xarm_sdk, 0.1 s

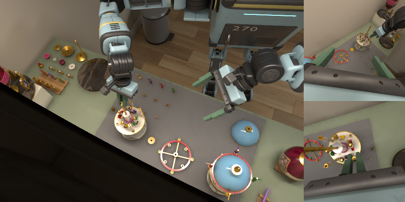R 437 -511 188, 32 -12 -94, -33 -94 1, 11. L 477 -208 367, 26 -72 -64, -94 -34 0, 110. Base. Camera 791 -258 1051, -39 -14 -91, -14 99 -9
right.set_servo_cartesian([437.4, -511.4, 188.1, 179.5, -20.3, -19.1])
right.set_gripper_position(86)
left.set_servo_cartesian([476.9, -207.6, 366.8, -179.6, -50.3, -70.7])
left.set_gripper_position(850)
base.move(0.0, 0.0, 0.0)

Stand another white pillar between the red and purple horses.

right.set_servo_cartesian([437.5, -511.4, 185.7, 179.5, -20.3, -19.1])
right.set_gripper_position(56)
base.move(-0.2, 0.1, 0.0)
